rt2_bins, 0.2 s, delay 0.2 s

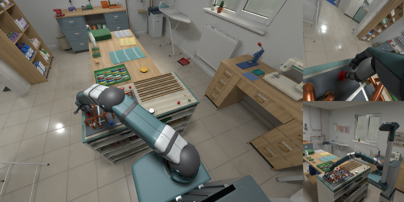R 643 444 75, 0 0 -100, 81 59 0, 18, tips 15 29 125, 23 62 126, 7 62 126. Base. Head -21 51. Camera 7 144 793, 59 -22 -78, -35 -94 0

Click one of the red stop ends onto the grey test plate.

0 128 128 126 128 128 128 217 128 128 128 128 128 128 128 128 128 128 128 128 128 128
